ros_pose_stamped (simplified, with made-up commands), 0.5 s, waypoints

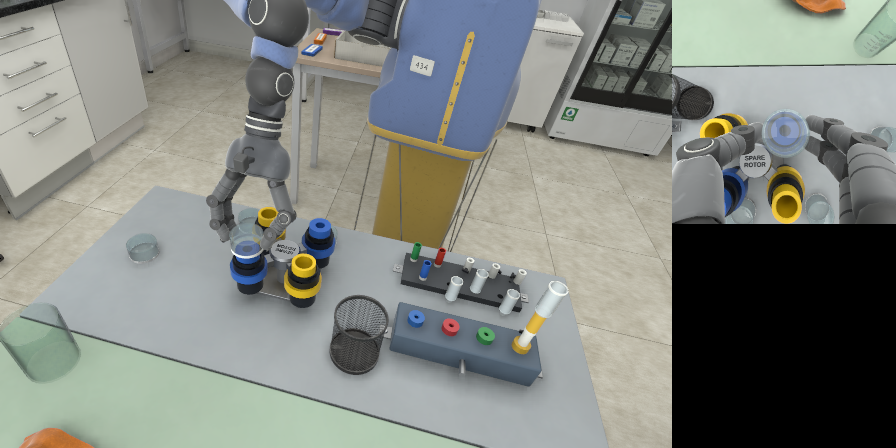R 857 -176 1049, 37 3 -93, 8 -100 0, 50, tips 0 -36 176, 15 36 178, -15 37 178. Base. Camera 1322 143 1549, -73 -25 -64, -39 92 9
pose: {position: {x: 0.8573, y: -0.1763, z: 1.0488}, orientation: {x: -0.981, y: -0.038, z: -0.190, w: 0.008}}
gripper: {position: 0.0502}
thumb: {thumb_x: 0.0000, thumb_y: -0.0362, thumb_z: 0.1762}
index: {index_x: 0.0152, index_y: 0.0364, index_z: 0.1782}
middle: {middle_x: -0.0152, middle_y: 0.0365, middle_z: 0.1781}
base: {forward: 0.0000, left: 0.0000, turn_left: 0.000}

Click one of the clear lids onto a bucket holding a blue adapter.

pose: {position: {x: 0.8580, y: -0.1770, z: 1.0249}, orientation: {x: -0.981, y: -0.038, z: -0.190, w: 0.008}}
gripper: {position: 0.0356}
thumb: {thumb_x: 0.0000, thumb_y: -0.0122, thumb_z: 0.1692}
index: {index_x: 0.0152, index_y: 0.0154, index_z: 0.1722}
middle: {middle_x: -0.0152, middle_y: 0.0155, middle_z: 0.1721}
